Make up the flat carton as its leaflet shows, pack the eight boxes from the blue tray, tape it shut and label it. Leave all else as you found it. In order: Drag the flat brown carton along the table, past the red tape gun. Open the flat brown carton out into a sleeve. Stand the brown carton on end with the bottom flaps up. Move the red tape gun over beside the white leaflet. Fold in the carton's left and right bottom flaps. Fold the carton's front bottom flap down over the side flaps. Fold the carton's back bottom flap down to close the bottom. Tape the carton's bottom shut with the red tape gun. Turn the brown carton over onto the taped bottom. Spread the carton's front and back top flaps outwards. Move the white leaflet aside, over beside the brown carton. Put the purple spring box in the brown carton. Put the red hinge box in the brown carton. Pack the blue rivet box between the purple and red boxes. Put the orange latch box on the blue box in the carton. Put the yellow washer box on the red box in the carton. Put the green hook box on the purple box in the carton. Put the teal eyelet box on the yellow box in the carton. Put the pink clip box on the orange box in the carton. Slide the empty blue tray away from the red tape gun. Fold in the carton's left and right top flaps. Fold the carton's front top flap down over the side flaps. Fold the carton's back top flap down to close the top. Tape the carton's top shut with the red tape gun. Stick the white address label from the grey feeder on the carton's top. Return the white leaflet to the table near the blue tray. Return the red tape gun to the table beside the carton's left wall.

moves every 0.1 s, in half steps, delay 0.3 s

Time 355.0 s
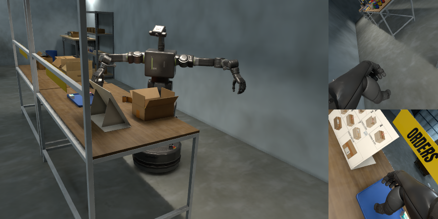C519 R370633790495600505452502412061t515509624i521585625m504585625r488585622l472587610e361590883 L651624753496600506451493587040t515481624i521426626m504425625r487425621l473423609e633583849

R391516537501524502500
R391516537499526503500
R394516537499526503500
R394516537501524502500
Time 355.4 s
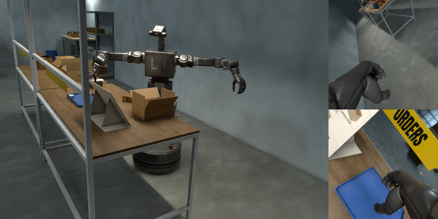C519 R350636799495600506438502421061t515509624i521585625m504585625r488585622l472587610e361587894 L651624753496600506451493587040t515481624i521426626m504425625r487425621l473423609e633583849

R392516538501524502500
R391516537501524502500
R393518536500524504500
R401526533500522504500
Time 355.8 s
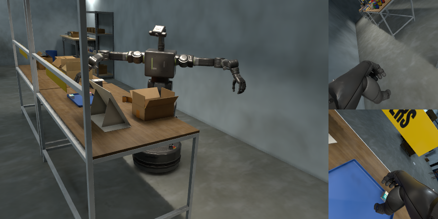C519 R328639807495600508426501433061t515509624i521585625m504585625r488585622l472587610e362586898 L651624753496600506451493587040t515481624i521426626m504425625r487425621l473423609e633583849

R429554523499516503500
R459580514501510502500
R486564504
hold
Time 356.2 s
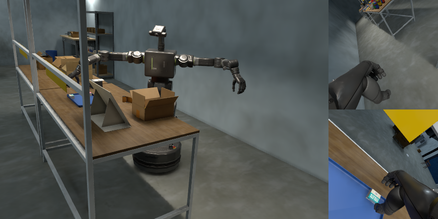C519 R307644814495599509416500446061t515509624i521585625m504585625r488585622l472587610e362587896 L651624753496600506451493587040t515481624i521426626m504425625r487425621l473423609e633583849

hold
R503498501
hold
R500514500t500502500i500499500m500499500r500498500l500498500
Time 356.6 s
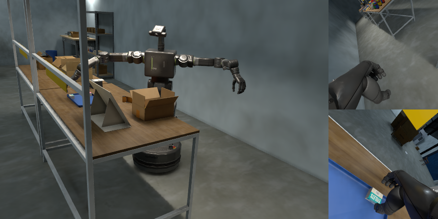C519 R304654815495599509414500448061t515509624i521585625m504585625r488585622l472587610e362590893 L651624753497600506451493587040t515481624i521426626m504425625r487425621l473423609e633583849

R499540498t500507500i500497500m500498500
R498562497t500502500i500499500m500499500
R499568498t500506500i500496500m500498500
R499552498t500498500i499500500m500499500
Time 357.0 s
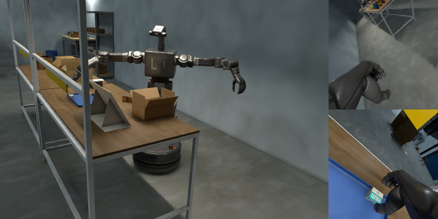C519 R304656816494599509414500448060t515510624i521584625m504585625r488585622l472586610e362590893 L651624753496600506451493587040t515481624i521426626m504425625r487425621l473423609e633583849

R500526500i500501500
Ri500501500
hold
hold
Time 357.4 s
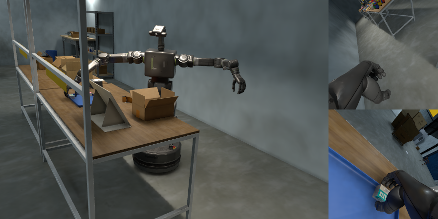C519 R304668815494599509414500448054t515513625i521582625m504583625r488584622l472585610e362593890 L651624753497600506451493587040t515481624i521426626m504425625r487425621l473423609e633583849

R500500500
hold
hold
R498500501
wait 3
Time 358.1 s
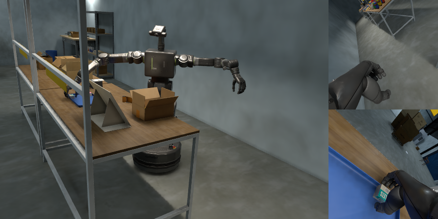C519 R304668815494599509414500448056t515511624i521582625m504583625r488584622l472585610e362594890 L651624753497600506451493587040t515481624i521426626m504425625r487425621l473423609e633583849

Rt500505500i500495500m500495500r500495500l500496500
hold
Rt500505500i500495500m500495500r500495500
Rt500504500i500495500m500495500r500495500l500497500
Rt500504500i500495500m500495500r500495500l500497500
Rt500504500i500495500m500495500r500495500l500497500
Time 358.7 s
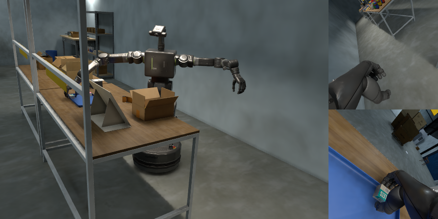C519 R304668815494599509414500448050t515514625i521579625m504579625r488580622l472582610e362594890 L651624753497600506451493587040t515481624i521426626m504425625r487425621l473423609e633583849

Rt500504500i500495500m500499500r500495500l500497500
Rt500500499i500499500r500494500l500496500
Rt501505499i500498499m500499499r500499500l500492500
Rt501510498i500496499m500497499r500498499
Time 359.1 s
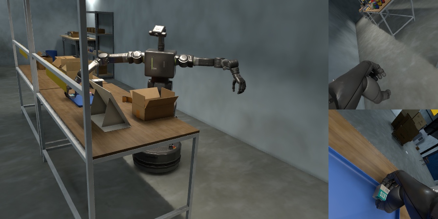C519 R304668815494599509414500448040t515519625i521574626m504574625r488575622l472579610e362594890 L651624753497600506451493587040t515481624i521426626m504425625r487425621l473423609e633583849

Rt501514498i500494499m500496499r500497499
Rr500497499
Ri500493499l500499500
Rm500496500
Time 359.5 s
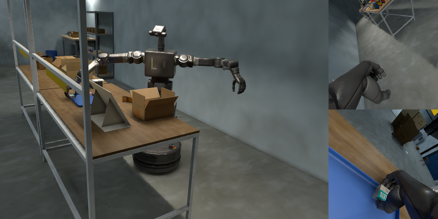C519 R304668815494599509414500448038t515519624i521572625m504573625r488573622l472571610e362594890 L651624753497600506451493587040t515481624i521426626m504425625r487425621l473423609e633583849

hold
hold
Rt501513498m500497499
hold
hold
Rr500498500
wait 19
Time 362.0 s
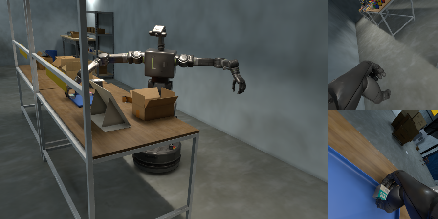C519 R304668815494599509414500448036t515520624i521571625m504572625r487572622l472570610e362594890 L651624753497600506451493587040t515481624i521426626m504425625r487425621l473423609e633583849

hold
Rm500496499
hold
hold
hold
Rt500513498
Ri499494499
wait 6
R502492499
R502462499500498500500
R509426495i500493498
R533416482498490501500
R565430465500482500500t500513497
R588450453500478500500
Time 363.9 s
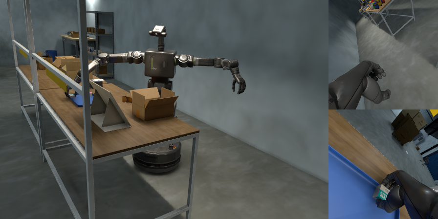C519 R304666815494599510415500448036t515520625i520572626m504572625r487572622l472570610e362593891 L651624753497600506451493587040t515481624i521426626m504425625r487425621l473423609e633583849

R596458446499476498500m501496498
R598464446499474498500
R598464446502472499500t501513498i500492499m500495499r500497499l500498500
R598466446502472499500
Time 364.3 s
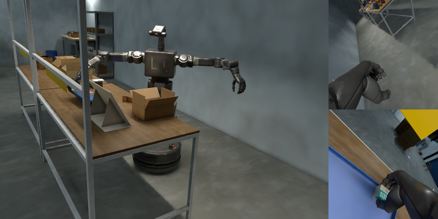C519 R315652810493599508420499440037t514520624i521572625m504572625r487572622l472570610e362589894 L651624753497600506451493587040t515481624i521426626m504425625r487425621l473423609e633583849

R598468446500474500500m500496499
R597468447499474498500
R598466446499474498500t500513497r500498500
R597466447502474499500e502512457
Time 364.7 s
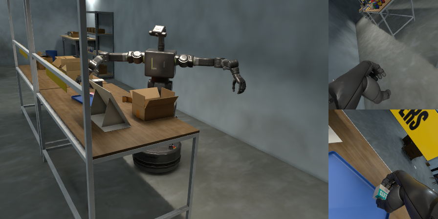C519 R334645799492599507433500426034t515521624i521570625m504571625r487571621l472568610e361590892 L651624753497600506451493587040t515481624i521426626m504425625r487425621l473423609e633583849

R597466445500474500500e503512449
R596466446500474500500e505510443
R597468447500474500500
R597466447502472499500
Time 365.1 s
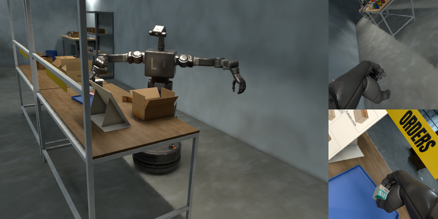C519 R354639788491599506447500415034t515521624i521570625m504570625r487571622l472568610e362592885 L651624753497600506451493587040t515481624i521426626m504425625r487425621l473423609e633583849

R595466448501474497500
R597466447499474498500
R597466447500474500500
R595466448500474500500
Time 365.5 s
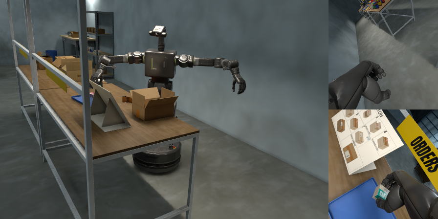C519 R374632777490599504464500407034t515521624i521570625m504571625r487571622l472568610e363595873 L651624753496600507451493587040t515481624i521426626m504425625r487425621l473423609e633583849

R595468448499474498500
R595470448499474498500e537496423
R597470447500472500500e542490423
R597472447500472500500e545488425
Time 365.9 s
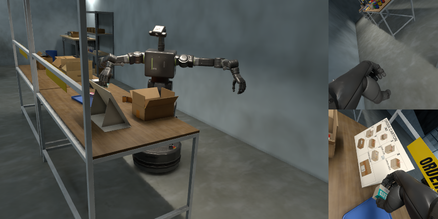C519 R394625766489599502482500402034t515521624i521570625m504571625r487571622l472568610e368597857 L651624753497600507451493587040t515481624i521426626m504425625r487425621l473423609e633583849

R597476447500474500500
R600480448499474498500
R598482449497474499500
R598486449497472499500
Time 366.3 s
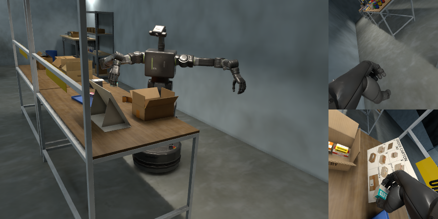C519 R413620755489599501501501400034t515521624i521570625m504571625r487571622l472568610e376595842 L651624753497600507451493587040t515481624i521426626m504425625r487425621l473423609e633583849

R598486446497472499500
R598488446500472500500
R601488447500474500500e579480442
R600488448499474498500
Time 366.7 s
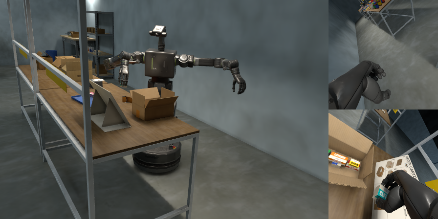C519 R434616744490599498519500402034t515521624i521570625m504571625r487571622l472568610e388594828 L651624752496600507451493587040t515481624i521426626m504425625r487425621l473423609e633583849

R600492448497474499500
R593510452497474499500
R585534455498476501500
R565568465500482500500
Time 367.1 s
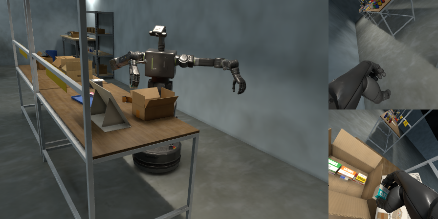C519 R454614733490599497537501407034t515521624i521570625m504571625r487571622l472568610e404591816 L651624752496600507451492587040t515481624i521426626m504425625r487425621l473423609e633583849

R545592477499488498500
R523610488499492498500
R510612494e515552505
R504602500
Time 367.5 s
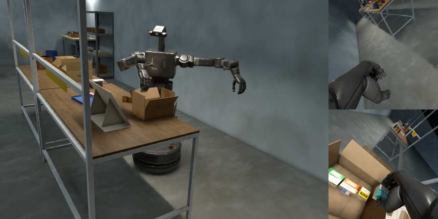C519 R472621723491599495552501415034t515521624i521570625m504571625r487571622l472568610e421592809 L651624752496600507451493587040t515481624i521426626m504425625r487425621l473423609e633583849

R499584503
R499562503
R497542502
R499520503t499513497r501497499
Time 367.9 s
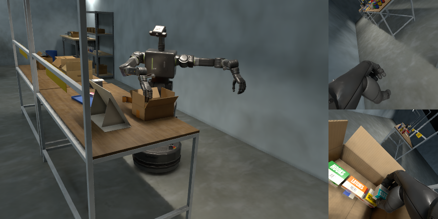C519 R475643721491599495555501417034t515521624i521570625m504571625r487571622l472568610e425602809 L651624752497600507451493587040t515481624i521426626m504425625r487425621l473423609e633583849

hold
hold
hold
hold
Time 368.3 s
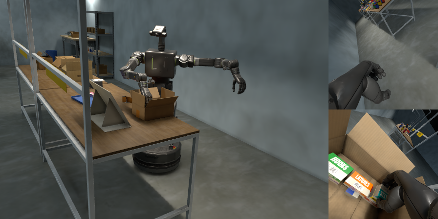C519 R476652721492599494555500416033t514521624i521570625m504570624r487570621l472568610e425607810 L651624753496600507451493587040t515481624i521426626m504425625r487425621l473423609e633583849

hold
Rt500507499i500497500m500499500r500499500
R497500502t500499500i500499500m500499500r500500501
R497498502i500501500m500501500r500501500l500501500
R498496504t500499500i500502500m500502500r500502500l500502500
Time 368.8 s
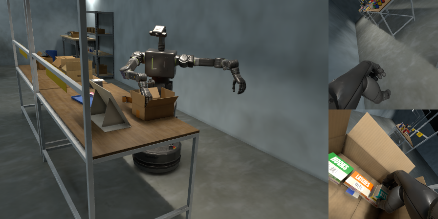C519 R476652721492599494555500416033t514521624i521570625m504570624r488570621l472568610e425607810 L651624753496600507451493587040t515481624i521426626m504425625r487425621l473423609e633583849

R498494504t500499500i500503500m500503500r500503499l500503500
R498486504t500497500i500503500m500503500r500503500l500504500
R498456501t500492500i500509500m500509501r500510500l500512500
R498424501t500490500i500512500m500512501r500513500l500517500
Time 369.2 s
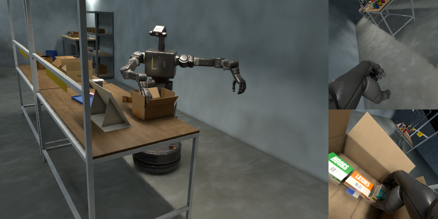C519 R476652721492599495555500416037t514519624i521572625m504571624r488571621l472569610e425607810 L651624752496600507451492587040t515481624i521426626m504425625r487425621l473423609e633583849

R498398504t501492500r500511500
R494390509
R476392522500506500500m500502500e471446499
R457404536501512497500
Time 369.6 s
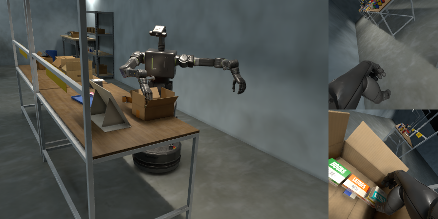C519 R475643721491599494555500416056t514511624i521582626m504582625r488582621l472584610e425604810 L651624752496600507451493587040t515481624i521426626m504425625r487425621l473423609e633583849

R437424553502518496500
R424438563502520496500
R417454570502522496500
R414468574504524495500
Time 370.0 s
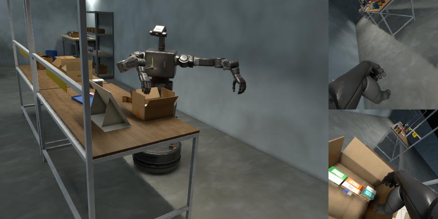C519 R470623726492600495551500414061t515508624i521585625m504585625r488586621l472588610e418594810 L651624752496600507451493587040t515481624i521426626m504425625r487425621l473423609e633583849

R412484578504524495500e411504557
R412496578503524493500
R411504576503524493500
R411510576504526495500
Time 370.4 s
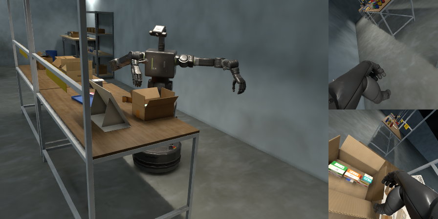C519 R454614740494600497536499407062t515508624i521585625m504585625r488586621l472588610e401593818 L651624753496600507451492587040t515481624i521426626m504425625r487425621l473423609e633583849

R409514577504526495500
R411512576504524495500
R409514577504524495500
R410514575504524495500
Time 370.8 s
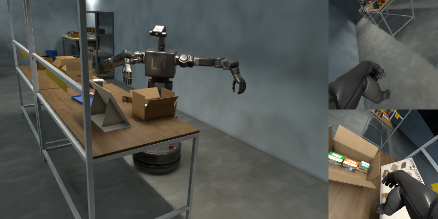C519 R436615755498600499520500402062t515508624i521585625m504585625r488586621l472588610e384596831 L651624753496600507451492587040t515481624i521426626m504425625r487425621l473423609e633583849

R407516562504524495500e451496592
R400518548504524495500e457490590
R396520541501524494500
R397522542501524494500
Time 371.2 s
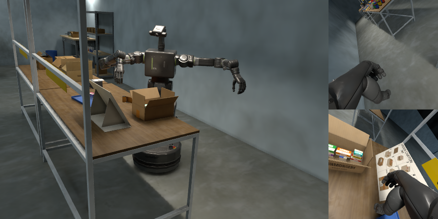C519 R419618770501600501503501400062t515508624i521585625m504585625r488586621l472588610e372598849 L651624753496600507451493587040t515481624i521426626m504425625r487425621l473423609e633583849

R396522548502522496500
R397522554504522495500
R401522561502522496500
R403522564502522496500
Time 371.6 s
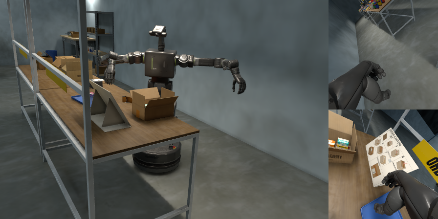C519 R398623778505600502486502401062t515508624i521585625m504585625r488586621l472588610e364596867 L651624753496600507451493587040t515481624i521426626m504425625r487425621l473423609e633583849

R408522571502522496500
R413522572502522496500
R417522579502522496500
R421522582501522494500
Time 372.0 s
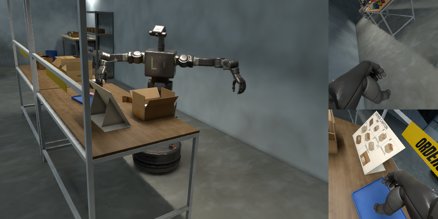C519 R379627791509600502471505404062t515508624i521585625m504585625r488586621l472588610e361591886 L651624753496600506451493587040t515481624i521426626m504425625r487425621l473423609e633583849

R426522586501524494500
R431522587502524496500e525454574
R436524591504524495500e528460568
R442524592504524495500e530462564
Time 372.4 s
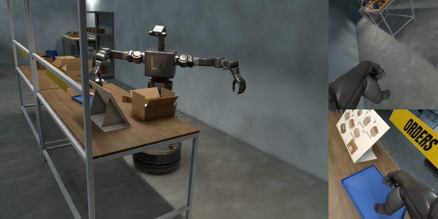C519 R363632807512599502457507410062t515508624i521585625m504585625r488586621l472588610e363581905 L651624753496600506451493587040t515481624i521426626m504425625r487425621l473423609e633583849

R444526591504524495500
R440524586502524496500
R432528580502524496500
R425534570502522496500
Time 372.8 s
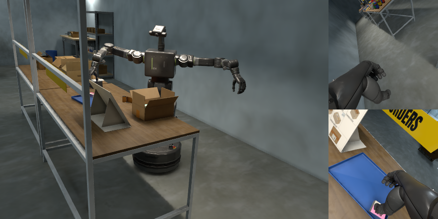C519 R350637825516599502443510419062t515508624i521585625m504585625r488586621l472588610e369572919 L651624753496600506451493587040t515481624i521426626m504425625r487425621l473423609e633583849

R442562547502516496500
R466584525501508497500
R488564507
R496526500
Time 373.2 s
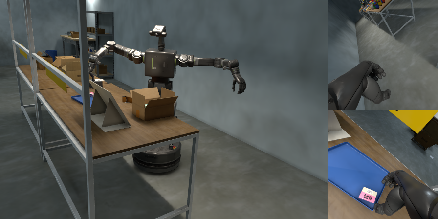C519 R337643841519598500431513429062t515508624i521585625m504585625r488586621l472588610e373567926 L651624753496600506451493587040t515481624i521426626m504425625r487425621l473423609e633583849

R501502497
hold
hold
hold
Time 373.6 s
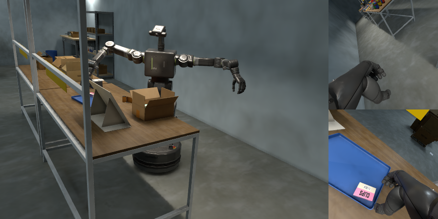C519 R334653843520598499430514430062t515508624i521585625m504585625r488586621l472588610e372568924 L651624753497600506451493587040t515481624i521426626m504425625r487425621l473423609e633583849

hold
R498498497
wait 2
R501500497
hold
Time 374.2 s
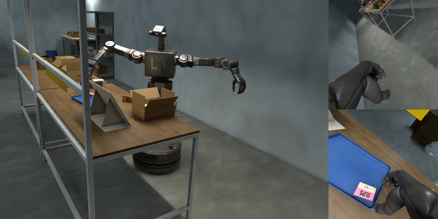C519 R335653843520598500430514430062t515508624i521585625m504585625r488586621l472588610e372568924 L651624753496600506451493587040t515481624i521426626m504425625r487425621l473423609e633583849

hold
R518506487501494509500t500499500i500501500m500501500l500501500
R536512475500486519500
R541516463499480524500
R530518461498480523500
R518530465499484517500l500501499
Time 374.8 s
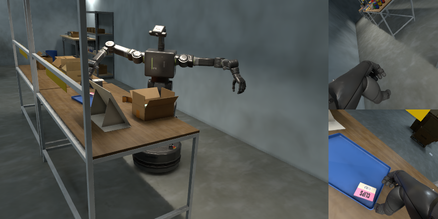C519 R335654842518598500430513430062t515508624i521585625m504585625r488586621l472588610e372568924 L651624753497600506451493587040t515481624i521426626m504425625r487425621l473423609e633583849

R514542477500490512500
R522552494500494507500l500502499
R529548505499498503500
R523532507
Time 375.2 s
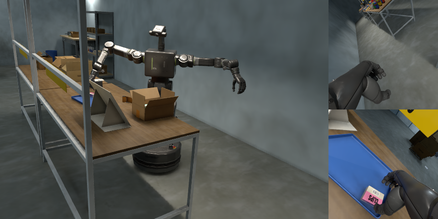C519 R341658835503600500439502421063t515508624i521586625m504586625r488586621l472588609e370570921 L651624753496600506451493587040t515481624i521426626m504425625r487425621l473423609e633583849

hold
hold
Rt503499501
Rt504499501
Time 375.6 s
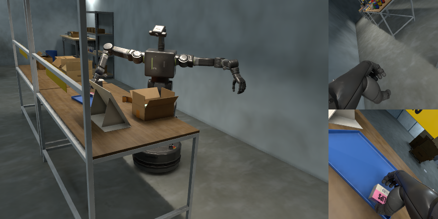C519 R346665835499600500440499420061t512510624i521586625m504586625r488586621l473587610e368573919 L651624753496600506451493587040t515481624i521426626m504425625r487425621l473423609e633583849

Rt503506501i500495500m500495500r500495500l499499499
Rt502505500l499499499
Ri500495500m500495500r500495500l499500499
Rt502504500i500495500m500495500r500495500l499502498
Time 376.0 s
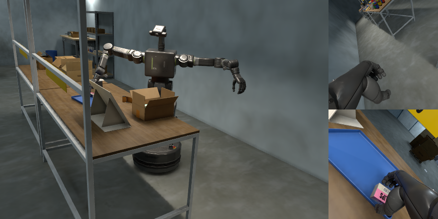C519 R346666835500600500440500420063t513508624i521586625m504586625r488586621l473587610e368574919 L651624753496600506451493587040t515481624i521426626m504425625r487425621l473423609e633583848

Rt502505500i500495500m500495500r500495500l499503498
Ri500495500m500495500r500495500l500503499
Rt502506501i500495500m500495500r500495500l500506499
Ri500495500m500495500r500495500
